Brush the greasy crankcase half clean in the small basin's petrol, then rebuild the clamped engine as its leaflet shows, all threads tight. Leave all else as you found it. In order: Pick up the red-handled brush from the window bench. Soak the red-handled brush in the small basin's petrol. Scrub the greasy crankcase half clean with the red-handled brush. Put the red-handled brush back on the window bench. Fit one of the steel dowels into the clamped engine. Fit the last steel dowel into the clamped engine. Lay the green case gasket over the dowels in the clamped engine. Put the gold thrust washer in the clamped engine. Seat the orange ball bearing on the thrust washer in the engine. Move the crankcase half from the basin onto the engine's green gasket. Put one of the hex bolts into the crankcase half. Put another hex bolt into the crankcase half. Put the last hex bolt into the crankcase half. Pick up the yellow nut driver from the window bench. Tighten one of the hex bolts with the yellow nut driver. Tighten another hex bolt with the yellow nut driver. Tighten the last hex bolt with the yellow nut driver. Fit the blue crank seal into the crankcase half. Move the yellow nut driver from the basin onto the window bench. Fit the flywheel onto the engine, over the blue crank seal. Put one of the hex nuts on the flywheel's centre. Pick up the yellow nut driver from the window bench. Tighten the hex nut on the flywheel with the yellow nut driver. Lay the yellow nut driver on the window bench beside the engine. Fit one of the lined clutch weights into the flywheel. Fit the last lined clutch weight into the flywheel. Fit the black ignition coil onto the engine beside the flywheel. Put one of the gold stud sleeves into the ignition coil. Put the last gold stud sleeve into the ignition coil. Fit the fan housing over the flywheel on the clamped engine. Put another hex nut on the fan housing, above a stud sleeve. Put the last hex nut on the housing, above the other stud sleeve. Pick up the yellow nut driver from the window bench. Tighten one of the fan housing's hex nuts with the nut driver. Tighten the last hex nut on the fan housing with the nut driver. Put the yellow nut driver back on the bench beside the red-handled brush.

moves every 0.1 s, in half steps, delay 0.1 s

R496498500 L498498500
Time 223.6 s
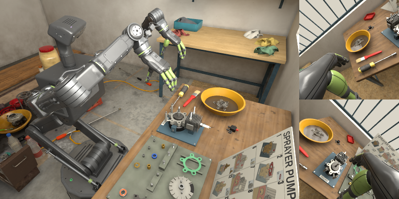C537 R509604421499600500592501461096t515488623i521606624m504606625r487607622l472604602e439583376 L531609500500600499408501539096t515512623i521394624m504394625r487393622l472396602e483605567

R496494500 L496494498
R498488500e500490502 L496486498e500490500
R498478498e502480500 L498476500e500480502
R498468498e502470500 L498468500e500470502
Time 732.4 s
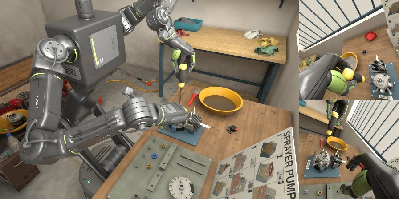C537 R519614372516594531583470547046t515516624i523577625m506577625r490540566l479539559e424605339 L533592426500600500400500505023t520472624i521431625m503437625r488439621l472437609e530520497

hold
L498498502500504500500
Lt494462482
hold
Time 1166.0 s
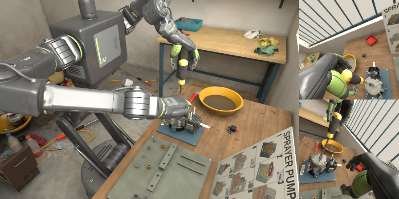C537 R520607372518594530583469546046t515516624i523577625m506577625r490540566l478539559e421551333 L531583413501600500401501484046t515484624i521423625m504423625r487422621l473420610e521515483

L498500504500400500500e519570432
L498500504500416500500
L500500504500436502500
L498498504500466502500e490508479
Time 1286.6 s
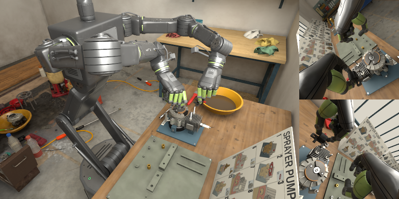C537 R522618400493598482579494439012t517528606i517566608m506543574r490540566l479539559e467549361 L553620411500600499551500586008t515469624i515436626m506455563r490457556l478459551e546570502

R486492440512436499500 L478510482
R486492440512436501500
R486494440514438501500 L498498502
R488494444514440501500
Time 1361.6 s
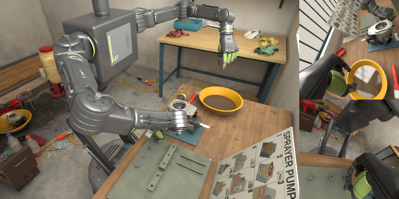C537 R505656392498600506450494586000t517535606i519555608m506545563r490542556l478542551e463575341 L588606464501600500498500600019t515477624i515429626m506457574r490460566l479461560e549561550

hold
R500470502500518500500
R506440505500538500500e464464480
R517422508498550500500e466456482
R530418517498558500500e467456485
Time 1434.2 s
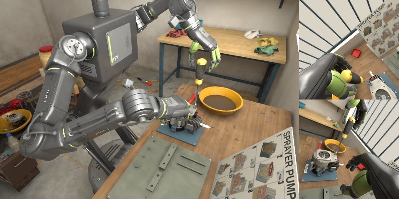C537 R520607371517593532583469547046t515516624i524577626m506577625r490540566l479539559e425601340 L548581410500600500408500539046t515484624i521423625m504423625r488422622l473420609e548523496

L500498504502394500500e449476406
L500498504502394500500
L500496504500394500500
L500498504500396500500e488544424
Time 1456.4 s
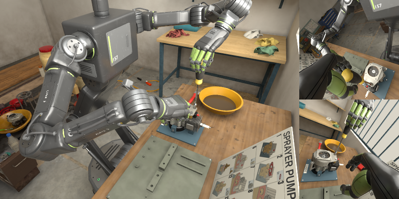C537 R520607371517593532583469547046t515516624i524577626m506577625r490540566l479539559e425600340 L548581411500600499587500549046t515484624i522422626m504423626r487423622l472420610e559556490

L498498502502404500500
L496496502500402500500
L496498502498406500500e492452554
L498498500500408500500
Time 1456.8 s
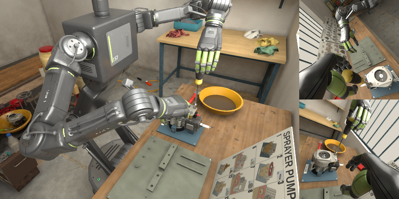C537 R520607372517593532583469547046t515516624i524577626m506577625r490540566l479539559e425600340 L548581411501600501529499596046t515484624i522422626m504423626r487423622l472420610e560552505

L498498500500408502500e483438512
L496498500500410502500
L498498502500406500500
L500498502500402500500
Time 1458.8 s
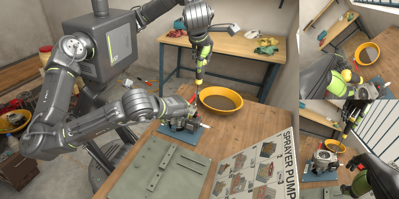C537 R520607372517593531583469547046t515516624i524577626m506577625r490540566l479539559e425600340 L548581410500600501451500413046t515484624i521422626m504423626r487423622l472420610e534525463

Li500505500m500506500r500505500l500503500
L500498504t500496500i500505500m500506500r500505500l500503500
Lt500496500i500505500m500506500r500505500l501504500
Li500506500m500506500r500505500
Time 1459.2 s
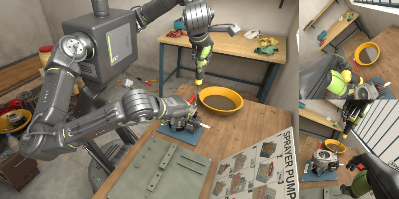C537 R520607371517593532583469547046t515516624i524577626m506577625r490540566l479539559e425600340 L548581410500600501451500413033t515478624i521429626m504431626r487430622l472424610e534525463

Lt500496500i500506500m500503500r500505500l500504500
Lt499501500i500506500m500500499r500505500l500504500
Li500506500r500505500l500504500
Lt501487497i500506498m501505498r500505500l500510500
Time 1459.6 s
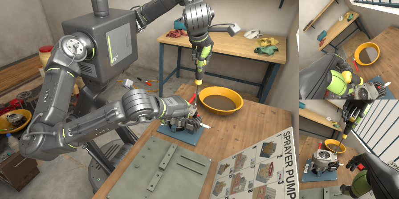C537 R520607371517593532583469547046t515516624i524577626m506577625r490540566l479539559e425600340 L548581410500600501451500413029t515478625i521436626m504433625r487436622l472430610e534525463

Lt503469490i499512495m501509497r500504500
Lt503466488i499514494m501510497
L500498504500502500500t503470490
L498498504500522500500i500516494m500511496
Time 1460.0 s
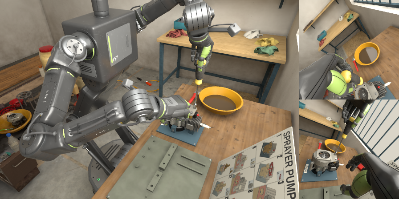C537 R520607371517593532583469547046t515516624i524577626m506577625r490540566l479539559e425600340 L548581410500600501451500413025t516474624i521436625m504433625r487441622l472439610e534525463

L498498504498550500500e522502524
L498498504498576500500e520484544
L499500506498596500500t502468487i499518493m501513495e514466560
L497500506500606500500t503464485i498520492m501514495
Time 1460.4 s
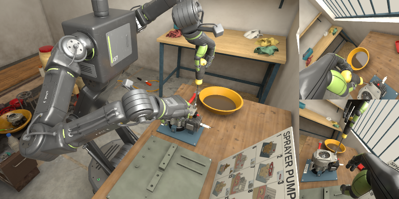C537 R520607371517593532583469547046t515516624i524577626m506577625r490540566l479539559e425601340 L548581410500600500418500443024t516474624i522436625m503434625r487441622l472439610e537523469

L495500506500608500500t503461482i498522491m501515494
L496500504498608500500
L495500506498608502500i500523491
L497500506500606502500t503462483
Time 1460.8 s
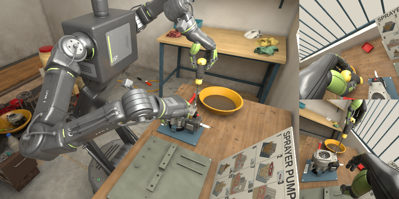C537 R520607371517593532583469547046t515516624i524577626m506577625r490540566l479539559e425601340 L547581410501600500403501523024t517473624i520435625m503433625r487441622l472439610e545521487

L497500506500606500500
L497500506498602500500e534554576
L497500506498596502500
L500500504498592502500
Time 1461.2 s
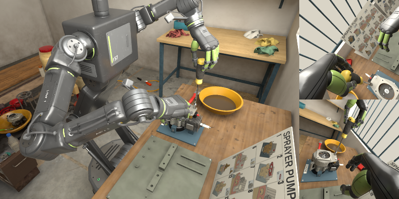C537 R520607372517593532583469547046t515516624i524577626m506577625r490540566l479539559e425601340 L547581411502600500448501585024t517473624i522436625m504433625r487441622l472439610e554531505

L502500504500588502500e520554522
L504500504500584502500e514542503
L504500502500584502500
L502498502500588502500
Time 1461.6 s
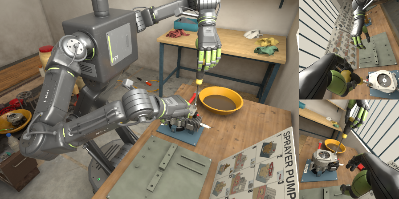C537 R520607371517593532583469547046t515516624i524577626m506577625r490540566l479539559e425601340 L547581411501600499512501599024t517473624i522436625m504433625r487441622l472439610e558542511

L502498502500594500500
L504498502498602500500e504536426
L502498502498608500500
L502498502498608498500e483508396
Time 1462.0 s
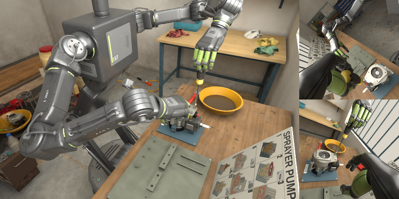C537 R520607371517593531583469547046t515516624i524577626m506577625r490540566l479539559e425600340 L548581412500600498576501565024t517473624i522436625m504433625r487441622l472439610e560552500

L500498504500598498500
L498498504500582498500
L498498504500554498500
L497498506502524498500
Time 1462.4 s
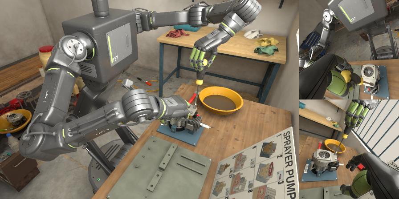C537 R520607371517593532583469547046t515516624i524577626m506577625r490540566l479539559e425600340 L548581411498600497600502503024t517473624i523436625m504433625r487441622l472439610e556554480

Lt502462483m501517493
hold
hold
Lt501480494i498512496m500509497
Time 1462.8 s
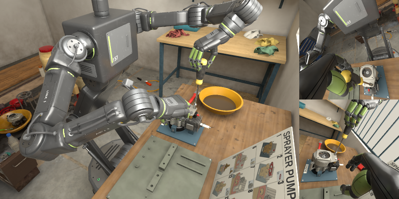C537 R520607372517593531583469547046t515516624i524577626m506577625r490540566l479539559e425600340 L548581412499600498600501498024t517473624i523436625m504433625r487441622l472439610e554554477

Lt501500500i499500500m499500500
Lt500502500i500498500m500498500r500498500l500498500
L500498504t500503500i501496500m500496500r500495500l500495500
Lt499509500i501490500m500490500r500489500l500487500
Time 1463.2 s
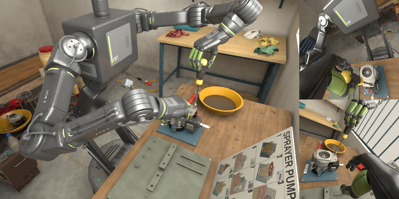C537 R520607371517593532583469547046t515516624i524577626m506577625r490540566l479539559e425600340 L548581412499600499600501498029t517476624i522434626m504431626r487440622l472438610e554553477

Lt499510500i500489500m500489500r500484500l500488500
Lt499506500i499493500m500495500r500487500l500488500
Lt499501500l500493499
hold
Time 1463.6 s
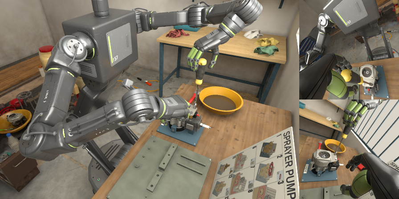C537 R520607371517593532583469547046t515516624i524577626m506577625r490540566l479539559e425600340 L548581412499600499600501498048t516485624i522423626m504422626r487423622l472422610e554553476

Li499500500
L500498504500498500500
L500498504500492500500
L498498504500472500500e509496527
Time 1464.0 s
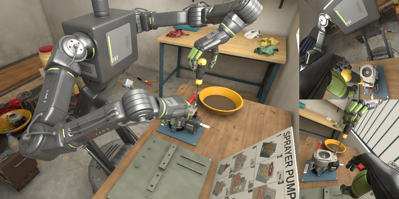C537 R520607371517593532583469547046t515516624i524577626m506577625r490540566l479539559e425600340 L548581412499600499600501499047t515484624i521423625m504422626r487422622l472420609e554553477

L498498502500442500500
L498498502500418498500
L498498504500404500500e523498591
L496498502500398500500
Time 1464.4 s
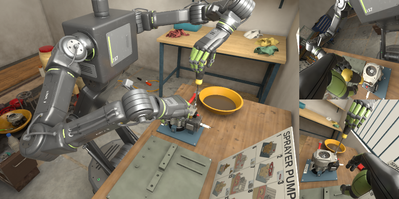C537 R520607371517593532583469547046t515516624i524577626m506577625r490540566l479539559e425601340 L548581411501600500589499546047t515484624i521423625m504422626r487422622l472420609e558553488

L496498500500396500500e504470583
L496500500500398502500
L498498500500404500500e487444553
L498496500500408500500
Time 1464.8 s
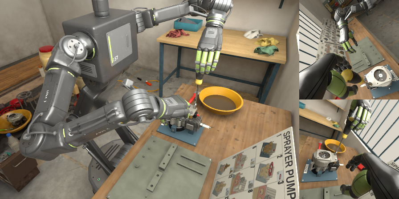C537 R520607372517593532583469547046t515516624i524577626m506577625r490540566l479539559e425601340 L548581411500600501531499595047t515484624i521423625m504422626r487422622l472420609e559548506

L498498500498412500500
L498500502498414500500e474436499
L500498502500410500500
L500496502500406500500
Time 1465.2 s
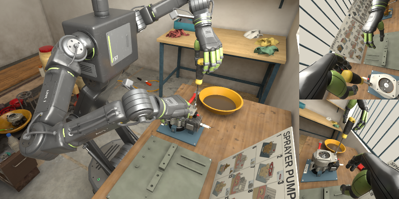C537 R520607372517593532583469547046t515516624i524577626m506577625r490540566l479539559e425600340 L548581411500600500465500594047t515484624i521423625m504422626r487422622l472420609e554533510

L498498500500404500500e462440440
L500498500502400500500
L502496502502396498500
L500496502502394498500e451466407
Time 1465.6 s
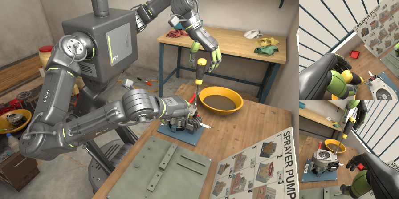C537 R520607371517593532583469547046t515516624i524577626m506577625r490540566l479539559e425601340 L548581410500600500411500545047t515484624i521423625m504422626r487422622l472420609e546520498

L500498502502394498500
L500498504502396500500
L500498504502396500500e461508414
L498498502500396500500e480534420
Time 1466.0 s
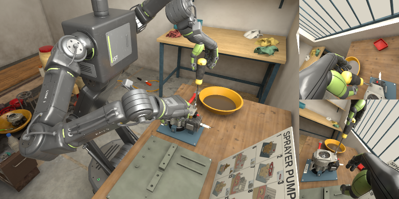C537 R520607371517593532583469547046t515516624i524577626m506577625r490540566l479539559e425600340 L549581410500600500405500468047t515484624i521423625m504422626r487422622l472420609e537516479

L496498502500408500500e509564435
L500500504502426500500
L499500506502450500500
hold
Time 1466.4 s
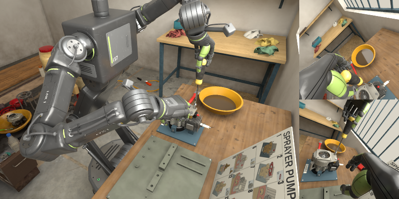C537 R521607371517593532583469547046t515516624i524577626m506577625r490540566l479539559e425601340 L549581410500600501444501417047t515484624i521423625m504422626r487422622l472420609e535525465

hold
hold
Lt500499500i500501500m500502500r500502500l500503500
Lt500495500i500505500m500506500r500505500l500507500
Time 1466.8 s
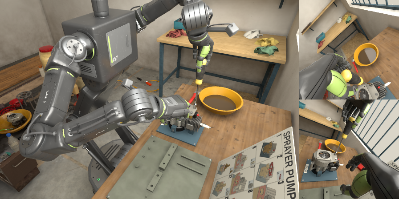C537 R520607372517593532583469547046t515516624i524577626m506577625r490540566l479539559e425601340 L548581410500600501447501415046t515484624i521423625m504422626r487422622l472420609e535526464

Li500505500r500505500
Lt500496500i500505500m500506500r500505500l500506500
Lt500496500i500505500m500506500r500506500l500506500
Li500505500m500506500r500506500l500505500
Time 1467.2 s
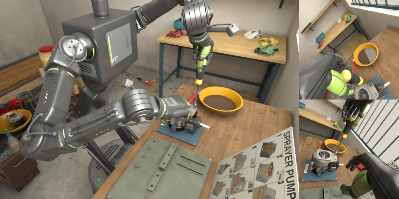C537 R520607371517593532583469547046t515516624i524577626m506577625r490540566l479539559e425601340 L548581410500600501447501415035t515479624i521429625m504430626r487429622l472429609e535526464

L500498504t500496500i500506500m500506500r500506500l500505500
Lt500496500i500506500m500506500r500506500l501505500
Lt500496500i500506500m500506499r500506500l501505500
Lt500499500i500501500m500502499r500506500l500505500
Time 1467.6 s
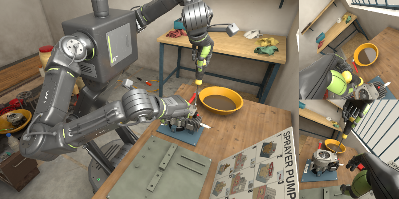C537 R520607371517593532583469547046t515516624i524577626m506577625r490540566l479539559e425601340 L548581410500600501447501415026t515476625i521436626m504436626r487437622l472436609e535526464

Lt501481495i500508497m500505498
Lt503465487i499516494m501508496
Lt505458481i499522491m501512495
L498498504500512500500m501514494
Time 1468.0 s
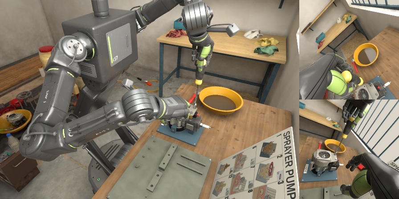C537 R520607371517593532583469547046t515516624i524577626m506577625r490540566l479539559e425601340 L548581410500600501447501415022t516473624i521436625m504436626r487441622l472440609e535526464

L498498504500534500500t503468487i499520493m501514495r500502500l500502500e516504516
L498498504498558500500t502472490i499518494m501513495
L498498504498576502500e511472545
L497500506498584500500t502470489i499520493
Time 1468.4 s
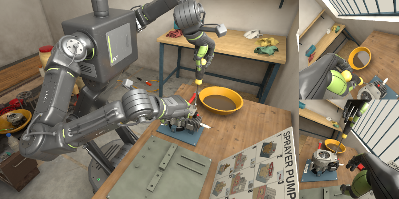C537 R520607371517593532583469547046t515516624i524577626m506577625r490540566l479539559e425600340 L548581410500600500423501436022t517472624i521436626m504436626r487443622l472441609e538525468

L495500506500586500500t501472489i499519493
L496500504500586502500t501470488
L498500504498586502500t501466486i500522492m501514494
L497500506498576500500t502462483i500524490m501515493
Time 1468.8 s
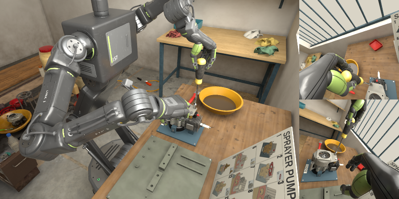C537 R520607371517593532583469547046t515516624i524577626m506577625r490540566l479539559e425600340 L548581410501600500400501497022t517473624i520436626m504436626r487443622l472442609e543522481

L497500506500562500500t502461482i499525490m501516493
L498500504500540500500i497523490
L498500504500518500500
hold
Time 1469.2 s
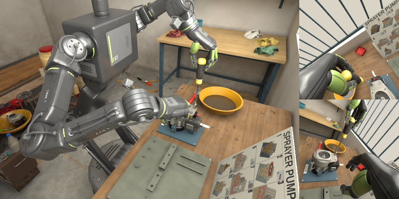C537 R520607372517593532583469547046t515516624i524577626m506577625r490540566l479539559e425600340 L548581411501600500407501536020t518472624i523438625m504436626r487443622l472442609e548525493

hold
L500500504498502502500
L500500504498516502500
L500500504500532500500
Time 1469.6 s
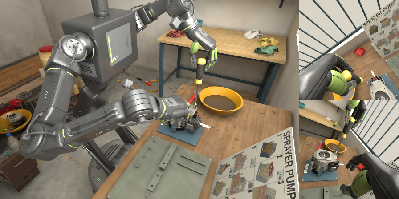C537 R520607371517593532583469547046t515516624i524577626m506577625r490540566l479539559e425600340 L547581411501600499408501539020t518472624i522437625m504436626r487443622l472442609e549525494

L500500504500546500500
L498500504500556500500e518524544
L498500504500552500500t498462482i498524490
L497500506498540500500
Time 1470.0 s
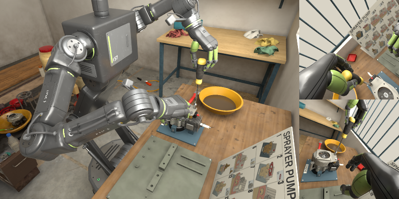C537 R520607372517593532583469547046t515516624i524577626m506577625r490540566l479539559e425601340 L547581411502600500427501569020t521471624i522437625m504437626r487443622l472442609e552529501

L500500504498522502500
L500500502500508502500
Lt495463482
hold
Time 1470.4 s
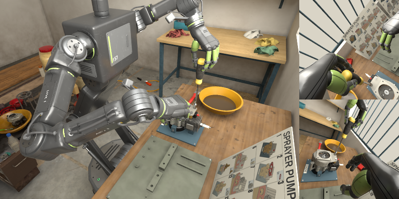C537 R520607371517593532583469547046t515516624i524577626m506577625r490540566l479539559e425601340 L547581411501600499438501578019t521471624i524437625m504437626r487443622l472442609e554532505

R501496506504500502500t500499500i500501500m500501500 Lt498472489i496518493m501512495
R520492518519500514500 Lt498490497i498506498m500504498
R541486530533500528500 L500500504502502502500t500501500i501499500m500499500r500499500l500499500
R552482540544498537500 L502500504t500503500i502497500m500497500r500496500l500496500
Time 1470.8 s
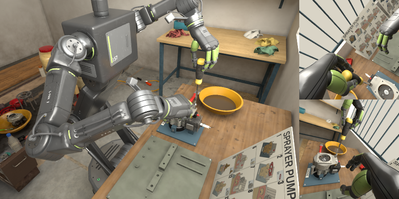C537 R523606374510591541585471544048t515515624i524578626m506578625r490540566l479539559e429601340 L547581411501600499438501578021t521472624i523436626m503436626r487443622l472442609e554532505

R554482544548500539500 L502500504500500502500t500504500i501496500m500495500r500494500l500494500
R554484546550500537500 L500498502500494500500t496513500i500486499m501485499r500481500l499483501
R552484546551500535500 L498494502500486500500t495511501i498489500l500486501
R551484547553500536500 L496494500498484500500t495506501i497493500m500493500l500488500
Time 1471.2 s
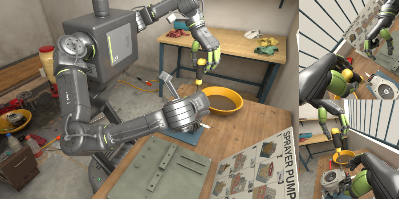C537 R535602384485568572591481536048t515515624i524578626m506578625r490540566l479539559e449604345 L548581411500600500435500576041t519481624i525426625m504425625r487430622l471428610e554532505

R551486547553500536500 L498496500500486500500r500496500l501494499
R551488547553500534500 L500498502500492500500m500501500
R551488547553500532500 Lt499499500i499500500m500501500
R546488545549500529500
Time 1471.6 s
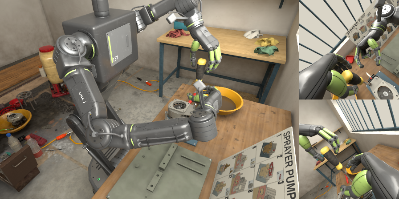C537 R546598395471527592594493532048t515515624i524578626m506578625r490540566l479539559e464608354 L548581410500600499429500571047t516484625i522423625m504422625r487423622l472420609e553531503

R536490540540500524500
R520494524523500512500
R503496508
hold
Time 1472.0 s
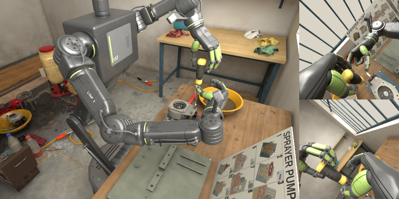C537 R553595402468499595595498532048t515515624i524578626m506578625r490540566l479539559e471611362 L548581411500600499429500571047t515484625i521422625m504422625r487423622l472420609e553531503

hold
hold
hold
R492500521500502500500 L496498502
R484502539e480516500 L494498501
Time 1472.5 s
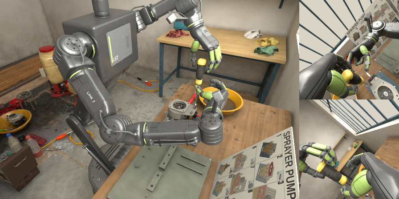C537 R552595401468499595595498532048t515515624i524578626m506578625r490540566l479539559e471612362 L548581411500600499429500571046t515484625i521422625m504422625r487423622l472420609e553531503

R482500542500502500500
R484500537
R489500525500502500500
L498498502
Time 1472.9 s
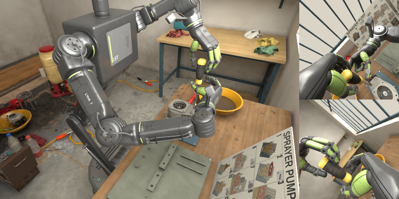C537 R549596409470499595595498530048t515515624i524578626m506578625r490540566l479539559e467615363 L547581411500600499429500571046t515484625i521422625m504422625r487423622l472420609e553530503

hold
hold
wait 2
L498498500
L498496500
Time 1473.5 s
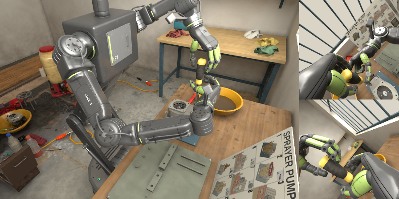C537 R549596410470499595595498530048t515515624i524578626m506578625r490540566l479539559e466616363 L547581411500600499429500571046t515484625i521422625m504422625r487423622l472420609e553530503

hold
hold
hold
R500500498 L496498502
R500502496 L496498504
